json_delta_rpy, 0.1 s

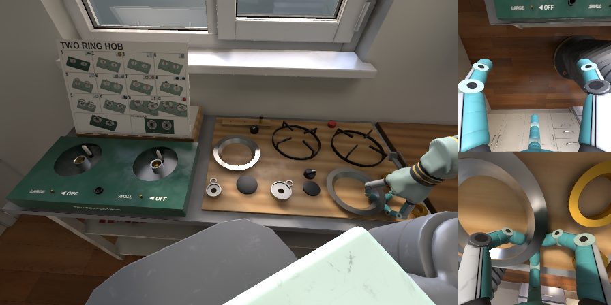R 151 -566 10, 8 6 -99, -81 -58 -10, 23, tips 0 -24 132, 15 9 132, -15 9 132. L 419 369 286, 0 0 -100, 0 -100 0, 142, tips 0 82 147, 71 -41 147, -71 -41 147. Base. Head -25 49. Camera 93 -34 558, 60 -28 -75, -43 -90 0

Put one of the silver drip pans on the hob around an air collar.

{"right": {"grip": 0.00, "thumb": {"thumb_x": 0.0, "thumb_y": 4.3, "thumb_z": -3.5}, "index": {"index_x": -3.8, "index_y": -2.8, "index_z": -5.7}, "middle": {"middle_x": 3.9, "middle_y": -2.8, "middle_z": -5.7}}}
